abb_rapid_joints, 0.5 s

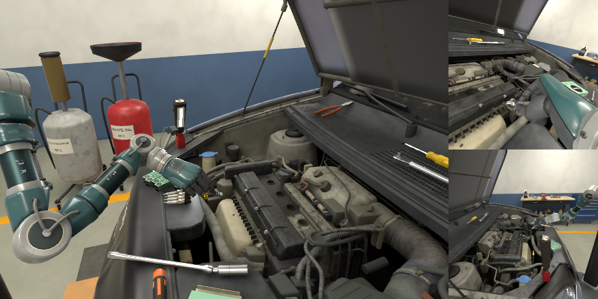R joints -23 33 18 124 -24 -92 107, 345 -516 958, 41 -40 -82, -27 -91 32, 0, tips 17 38 124, 16 57 125, 6 44 66, -10 41 59, -21 41 54. Torso joints 775. Camera -242 -938 1404, 78 48 -41, 51 -86 -4
MoveAbsJ [-22.6,32.8,18.4,123.8,-23.7,-91.9,106.7], vmax, fine, tool0;
g_MoveTo 0.0;
Set_thumb [16.9,37.9,124.1];
Set_index [15.9,57.4,125.3];
Set_middle [6.2,44.0,66.0];
Set_ring [-9.7,41.4,59.2];
Set_little [-21.5,40.6,53.5];
Set_torso [774.5];

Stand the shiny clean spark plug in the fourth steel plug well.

MoveAbsJ [-21.7,46.3,19.4,112.7,-11.0,-80.3,93.1], vmax, fine, tool0;
Set_thumb [18.0,48.9,120.1];
Set_index [18.0,46.1,121.4];
Set_middle [6.2,44.6,63.2];
Set_ring [-10.7,42.8,56.3];
Set_little [-21.4,41.6,51.6];
